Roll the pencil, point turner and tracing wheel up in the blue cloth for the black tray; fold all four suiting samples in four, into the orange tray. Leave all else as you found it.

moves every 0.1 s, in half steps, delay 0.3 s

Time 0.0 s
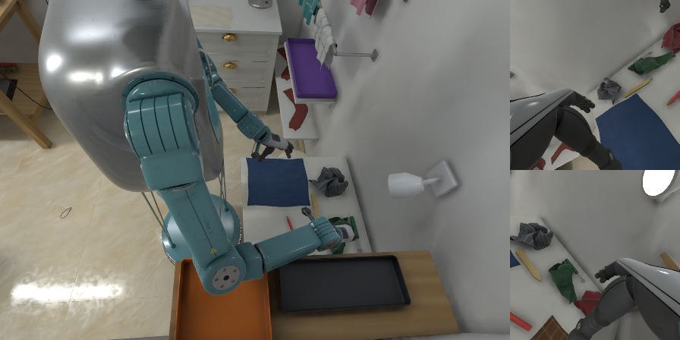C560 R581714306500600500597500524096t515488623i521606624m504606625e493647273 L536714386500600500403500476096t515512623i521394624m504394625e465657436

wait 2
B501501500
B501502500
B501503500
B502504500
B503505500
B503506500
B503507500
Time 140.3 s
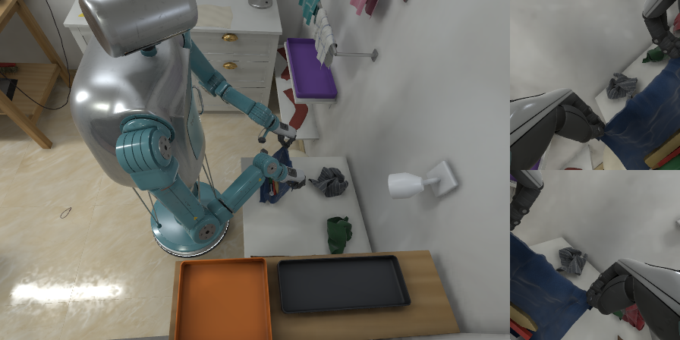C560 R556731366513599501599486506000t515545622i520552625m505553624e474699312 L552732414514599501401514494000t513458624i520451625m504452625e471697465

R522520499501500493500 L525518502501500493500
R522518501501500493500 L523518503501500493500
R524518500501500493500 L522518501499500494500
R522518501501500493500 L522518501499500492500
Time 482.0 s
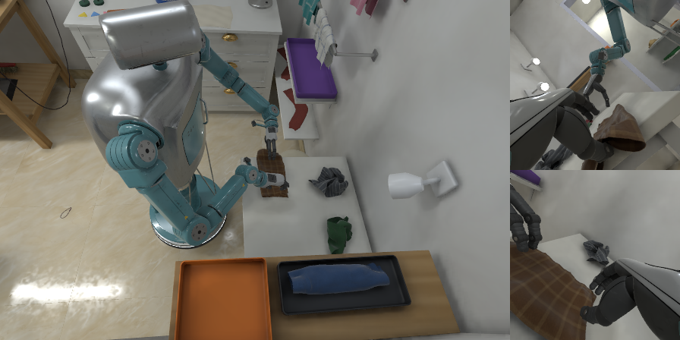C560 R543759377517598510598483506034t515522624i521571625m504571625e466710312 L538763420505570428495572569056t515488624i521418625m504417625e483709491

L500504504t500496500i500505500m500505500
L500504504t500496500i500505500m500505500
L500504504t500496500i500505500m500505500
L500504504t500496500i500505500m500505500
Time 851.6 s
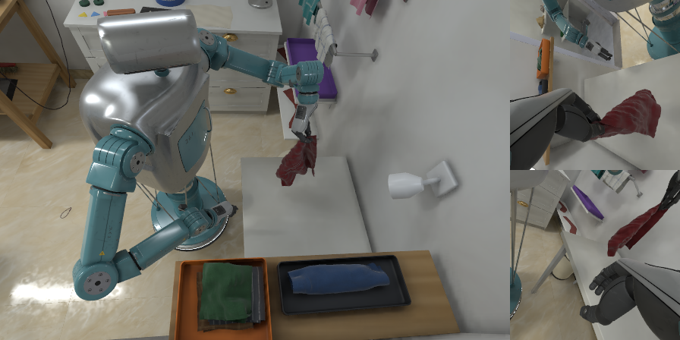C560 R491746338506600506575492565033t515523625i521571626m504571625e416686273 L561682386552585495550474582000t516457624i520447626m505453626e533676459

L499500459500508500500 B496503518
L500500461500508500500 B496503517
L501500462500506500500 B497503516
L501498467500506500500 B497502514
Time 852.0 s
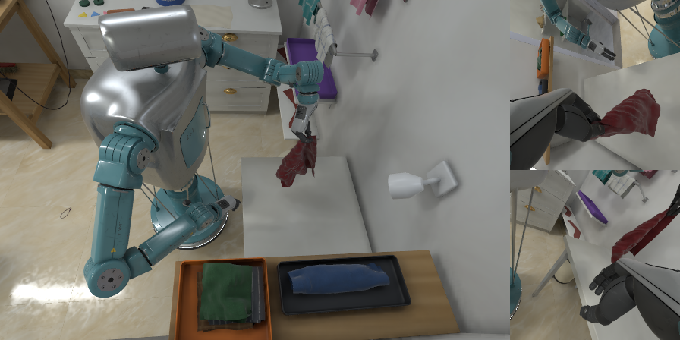C560 R493746343506600506572492569033t515523625i521571626m504571625e422686274 L561682387552585495550474583000t516457624i520447626m505453626e530675460

L502500471500506500500 B497502513
L501500473 B498502511
L499500478499504498500 B498502509
L501500482 B498502508
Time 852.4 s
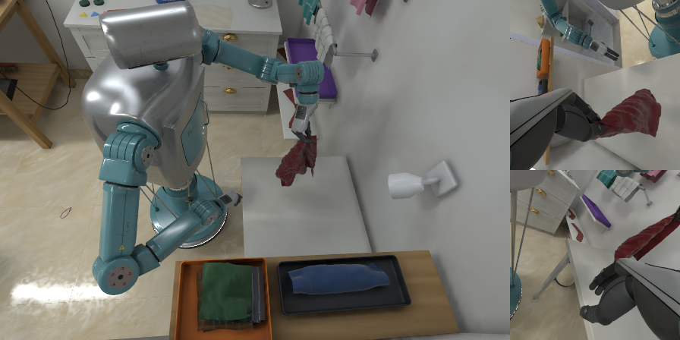C560 R494746348506600506569492572033t515523625i521571626m504571625e427686275 L561682386552585495550474582000t516457624i520447626m505453626e527673459

L500500485500504500500 B499501507
L500500489 B499500505
hold
hold
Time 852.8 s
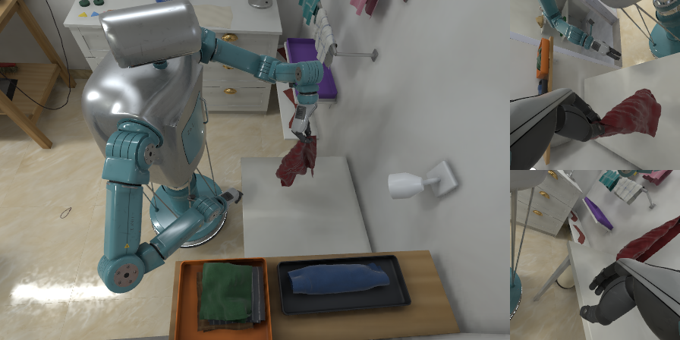C560 R495746350506600506567492574033t515523625i521571626m504571625e430685276 L561682387552585495550474583000t516457624i520447626m505453626e526672460

L500498500
hold
hold
hold
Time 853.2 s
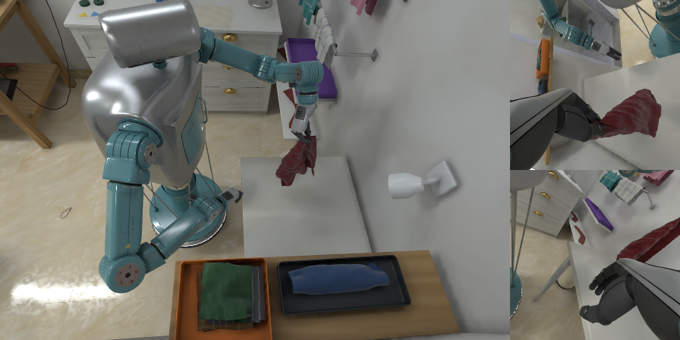C560 R495746350505600506566492574033t515523625i521571626m504571625e430685276 L561682386552585495550474583000t516457624i520447626m505453626e525672459

hold
hold
R512500503510508502500t500502500i500499500 L495500504500504500500
R524500505522516506500t500507499i500496499m500499500 L493500510500510500500
R531500506527518506500t500503500i500497500m500498500 L492500512500512500500
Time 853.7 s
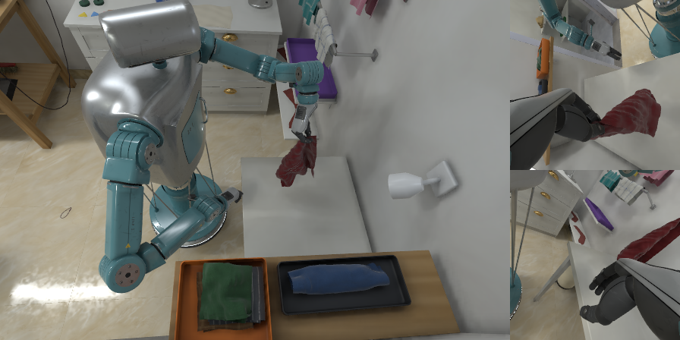C560 R495746350505600506566492574033t515523625i521571626m504571625e430685276 L561682386552585495550474583000t516457624i520447626m505453626e525672459

R531500506527518506500t500504499i500497499 L492500512500510500500
R531500506527518506500t501509498i500494499m500497499 L490498511500510500500
R531500506527518506500t500501500i500499500m500499500 L490498511500512500500
R529500507525518507500t500505499i500497499m500498499 L490498511500512500500
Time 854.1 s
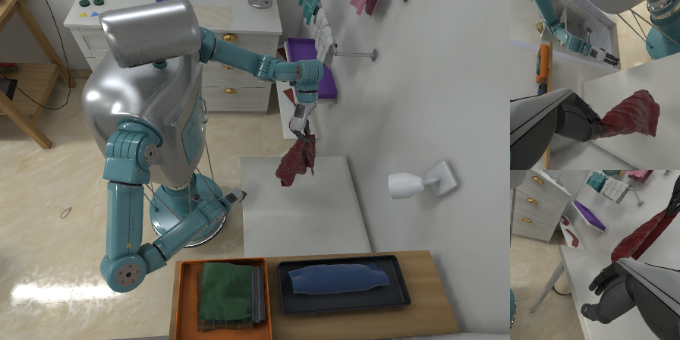C560 R500746352503598520574484565027t515527624i521568625m504569625e431687277 L559682388552585492555474579000t516457624i520447626m505453626e525673461

R529500507525518507500t499494502i500503501m500500501 L491500510500512500500
R529500507527520506500t499495501 L492500512501510502500
R529502507527520506500 L490500511501510502500
R527502506525518507500t500498500 L490500511500512500500
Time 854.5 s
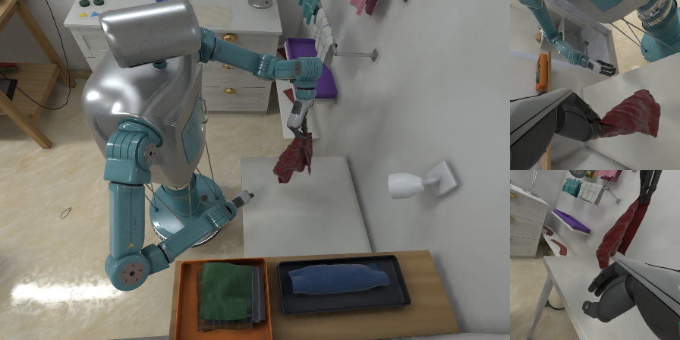C560 R507746354502591540584476549020t516531623i521564624m504567625e432689278 L557682390551585487562474574000t516457624i520447626m505453626e525673464

R527502506524518505500 L490500511500512500500
R529502507527518506500 L492500512500510500500
R529502507527518506500 L491498510500510500500
R529500507527518506500 L491498510500512500500
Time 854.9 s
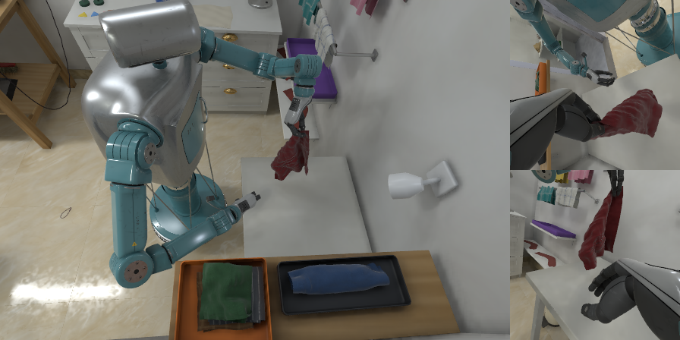C560 R513746356505582556591472532026t515526624i521567626m504568626e434692281 L555682393550585483568474568000t516457624i520447626m505453626e524674466

R527502508525518507500 L491498510500512500500
R527502508525520507500 L491500510500512500500
R526502508524518505500 L491500510500510500500e500494515
R515502504516512502500 L494500507e502492514
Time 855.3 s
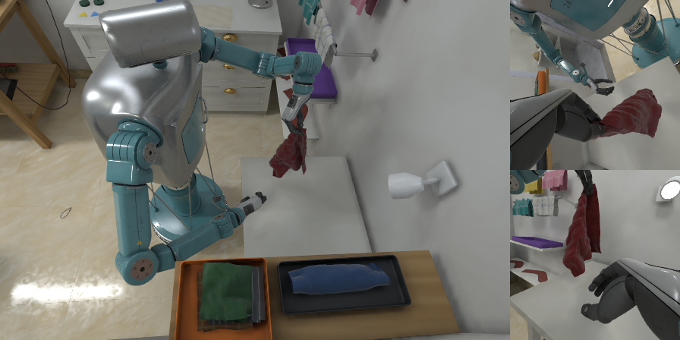C560 R518746358509572569595472516026t515526624i521567626m504568626e436695283 L553681395548585479573474564000t516457624i520447626m505453626e524674467

L497500503500502500500
L500500500
R502500499
hold
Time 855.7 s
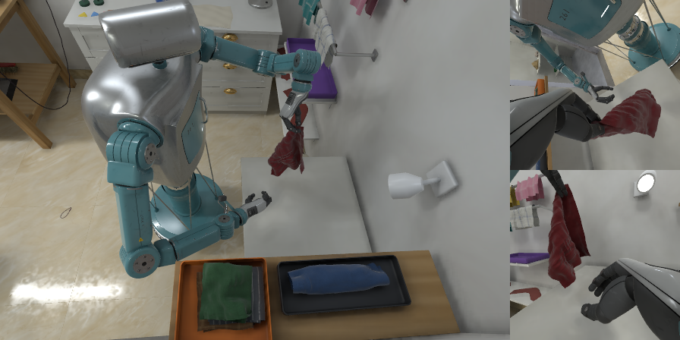C560 R523746360515562577596473503026t515526624i521567626m504568626e433701288 L552681396547585477576474560000t516457624i520447626m505452626e524673470

hold
hold
hold
hold
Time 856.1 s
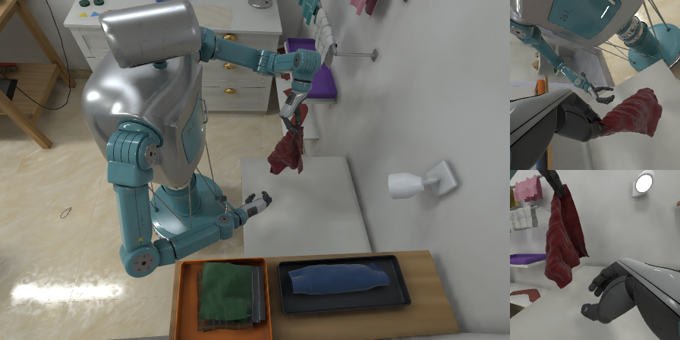C560 R523746360515562577596473503026t515526624i521567626m504568626e434701288 L552681396547585477576474559000t516457624i520447626m505452626e524673470

hold
hold
hold
hold
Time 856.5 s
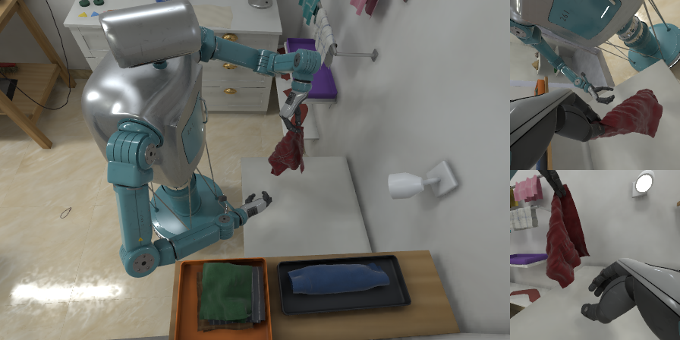C560 R523746360515562577596473503026t515526624i521567626m504568626e434701288 L552681396547585477576474559000t516457624i520447626m505452626e524673470

R517492510510498507500 L494500507500506500500
R537482519518498512500 L489500514500512500500
R547478523521498513500 L486500517500516500500
R545478522523500512500 L486498517500516500500e499492518
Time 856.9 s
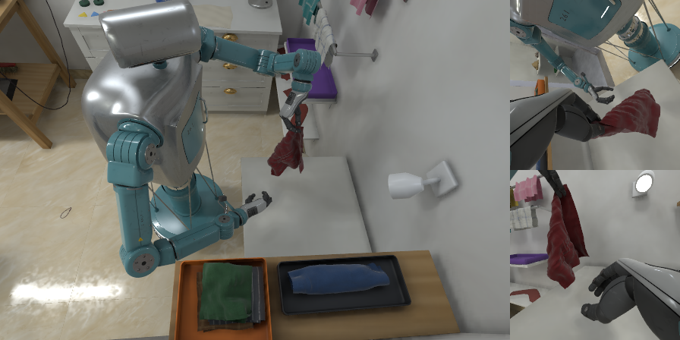C560 R523746360515562577596474503026t515526624i521567626m504568626e435702289 L552681396547585476576474559000t516457624i520447626m505452626e524673470

R545478522523500512500 L485498515500516500500e501486522
R545480522523498512500 L487498515500516500500e501486522
R545480524520498511500 L487500515501516502500e500490520
R545480524520500511500 L488498516501514502500e499490518
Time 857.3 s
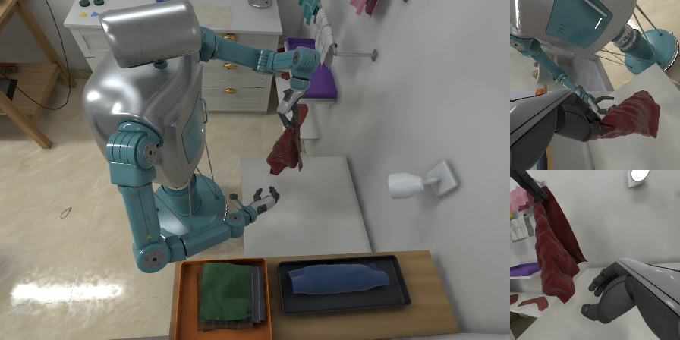C560 R534740366508548587599484500026t515526624i521567626m504568626e443705294 L548681400544585471583474549000t516457624i520447626m505452626e524672474

R543480523523500512500 L486498517500514500500e498490521
R543480523523500512500 L486498517500516500500e498490521
R545480524521498513500 L487500515500516500500e498494514
R544478525518496512500 L487500515500514500500e498498510
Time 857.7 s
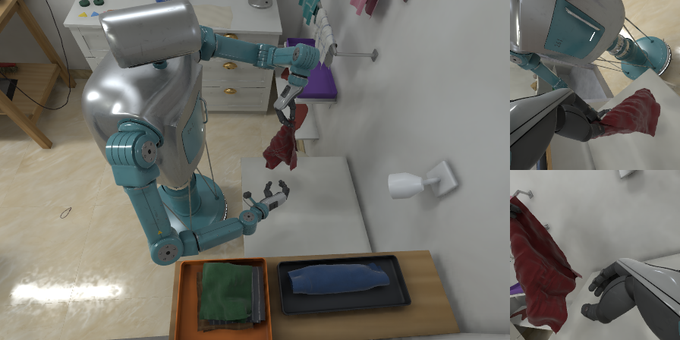C560 R542736370504536593600491499026t515526624i521567626m504568626e452708301 L545681403541585467587474541000t516457624i520447626m505452626e523670478

R536474528509488505500 L490500511500510500500e498496510
R530470533496480500500 L492500508500508500500e500490511
R529468535488476499500 L495498504500506500500e500486511
R526468534488474497500 L495500504501506502500e500488511
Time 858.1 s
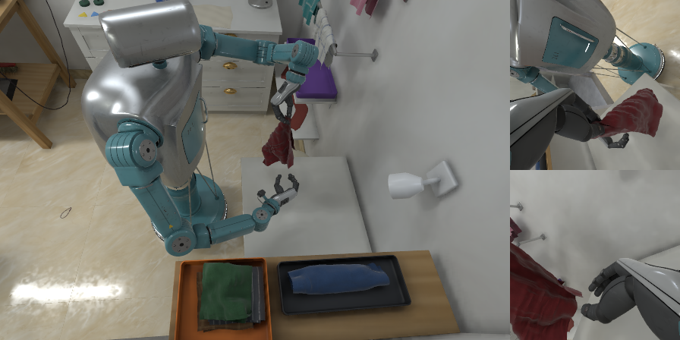C560 R550731376499522598600500501026t515526624i521567626m504568626e461708307 L542681406537585463591474532000t516457624i520447626m505452626e523669481

R527466536488472497500 L495498504
R527468536488472497500 L495500504500504500500
R527468536488472497500 L496500506500504500500
R525468537488474499500 L496500506500506500500
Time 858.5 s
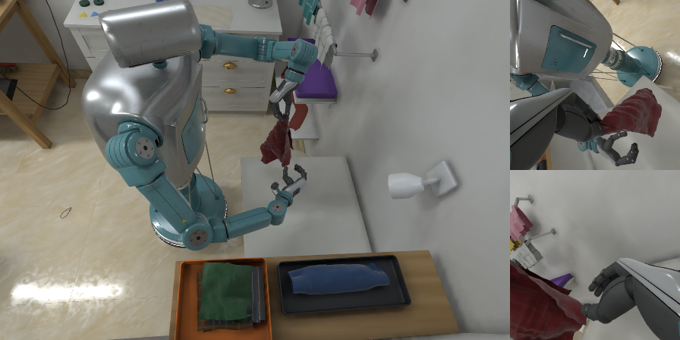C560 R556724383482529594598498520026t515526624i521567626m504568626e476701310 L541680407535585461593474527000t515457624i520448626m505452626e523667483

R525466537488474499500 L495500504
R524470535489474496500 L495500504500504500500
R516480521494484496500
R506492508497494499500 L498500501500502500500
